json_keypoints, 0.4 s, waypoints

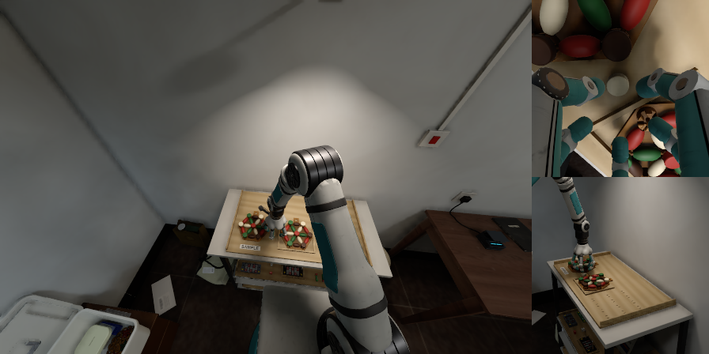R 495 195 71, 0 -1 -100, 4 -100 1, 58, tips 0 -37 146, 35 -11 147, 22 30 146, -22 30 147, -35 -11 147. Base. Camera 24 197 953, 70 7 -71, 10 -99 0
{"arm": {"points": [494.7, 196.4, 190.9, 493.0, 234.5, 70.6, 496.2, 156.3, 71.3], "thumb": [0.0, -36.9, 146.4], "index": [35.1, -11.2, 146.5], "middle": [21.8, 30.1, 146.3], "ring": [-22.1, 30.1, 146.8], "little": [-35.3, -11.5, 146.8]}, "base": [0.0, 0.0, 0.000]}

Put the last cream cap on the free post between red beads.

{"arm": {"points": [499.1, 206.1, 186.5, 499.5, 244.2, 66.2, 498.5, 166.1, 66.9], "thumb": [0.0, -37.0, 146.3], "index": [34.5, -10.9, 146.5], "middle": [21.8, 30.4, 146.3], "ring": [-22.1, 30.2, 146.8], "little": [-35.5, -11.5, 146.7]}}
